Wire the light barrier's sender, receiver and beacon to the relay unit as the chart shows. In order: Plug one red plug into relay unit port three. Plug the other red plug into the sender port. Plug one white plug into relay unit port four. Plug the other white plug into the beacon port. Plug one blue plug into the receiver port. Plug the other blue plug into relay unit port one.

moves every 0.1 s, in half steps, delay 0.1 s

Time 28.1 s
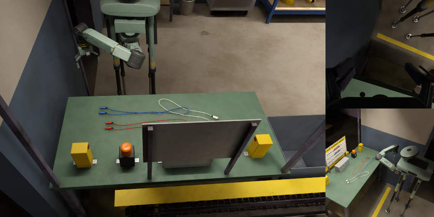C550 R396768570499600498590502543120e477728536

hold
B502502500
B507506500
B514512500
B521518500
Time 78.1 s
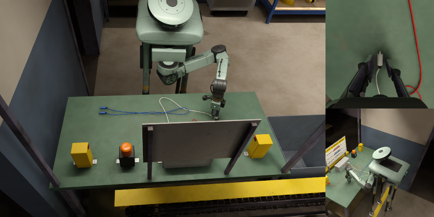C550 R598789485509600496460500408032e609744576

hold
hold
R500500500502500499468
hold
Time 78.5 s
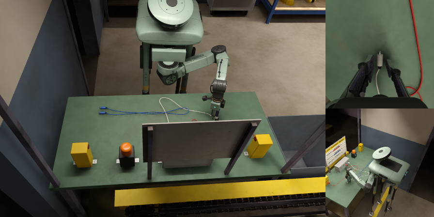C550 R598790486509600496460500408032e609743575

R500500500500500500500
hold
hold
hold
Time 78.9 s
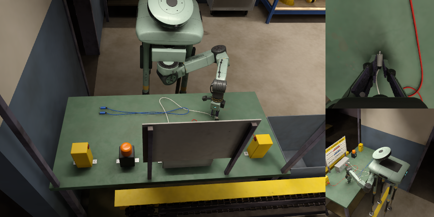C550 R598790486509599496460500408014e609743575

hold
hold
hold
hold
R498492499e498490499
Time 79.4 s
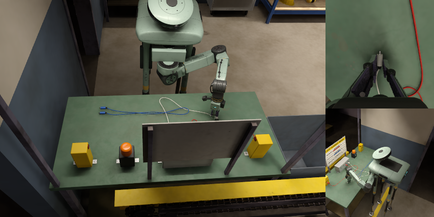C550 R598790486509600496460500408014e609743575

R494484498500502500500e497484497
R483470493500506500500
R468456488500510500500
R449448480500514500500
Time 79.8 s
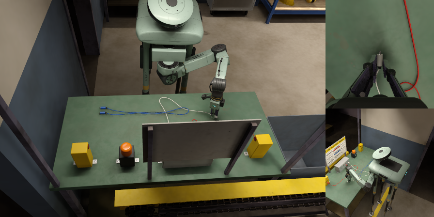C550 R594784484509599496456500410014e608740573

R432448475500518500500
R415460470500520500500e502462446
R405472467499522502500e500464437
R398486463501524502500e501468427
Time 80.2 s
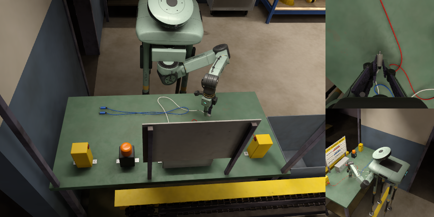C550 R578775478509599494444500417014e609732562

R393494461501524502500e498470416
R391498461499522502500e494470410
R391498461498524501500e496490396
R391500461499524502500e494504381
